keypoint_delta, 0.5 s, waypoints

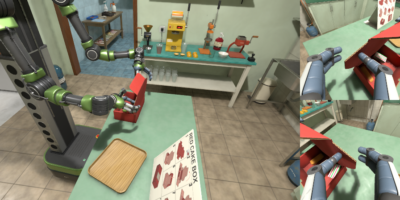R -62 568 687, 77 51 38, 44 0 -90, 39, tips 0 -29 145, 12 28 146, -12 28 147. L 1 568 980, 54 51 -67, -78 0 -62, 40, tips 0 29 146, 12 -28 147, -12 -28 147. Base. Camera 1534, 2 61 79, 100 -4 0

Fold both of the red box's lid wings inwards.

R475499621557501347462500333t500500500i500500500m500500500 L426498401617501612537500666t500500500i500500500m500500499 B500500500
